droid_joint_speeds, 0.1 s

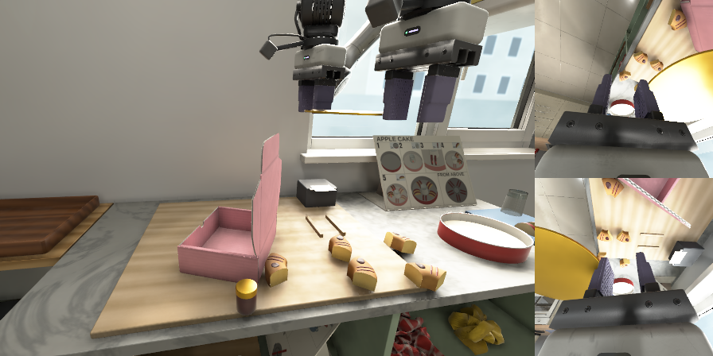R joints 42 0 -56 89 36 -111 -130, 461 61 373, 0 -1 -100, 21 -98 1, 37. L joints 59 57 -83 117 66 -82 -106, 417 264 373, 0 1 -100, 22 -97 -1, 37. Torso joints 717. Base. Camera 672 534 378, -23 -93 -29, -97 23 3

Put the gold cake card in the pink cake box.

[-0.01, 0.00, 0.00, 0.01, 0.00, 0.00, 0.00, 0.58, 0.00, 0.00, 0.00, 0.01, 0.00, 0.00, 0.01, 0.58, 0.000, 0.275, -0.005, -0.36]
